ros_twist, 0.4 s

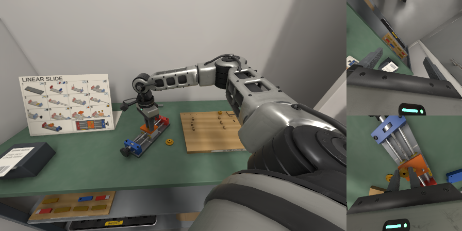R 477 -257 84, 0 0 -100, 100 -7 0, 24. L 420 262 301, 0 0 -100, 0 100 0, 110. Base. Head -43 36. Camera 104 -60 445, 59 -55 -59, -68 -73 0

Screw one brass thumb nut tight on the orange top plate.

right_twist: {linear: {x: 0.000, y: 0.000, z: 0.000}, angular: {x: 0.00, y: 0.00, z: -2.11}}
right_gripper: {position: 0.000}
left_twist: {linear: {x: 0.000, y: 0.000, z: 0.000}, angular: {x: 0.00, y: 0.00, z: 0.00}}
left_gripper: {position: 0.110}
cmd_vel: {linear: {x: 0.000, y: 0.000}, angular: {z: 0.000}}
head: {pan: 0.00, tilt: 0.00}
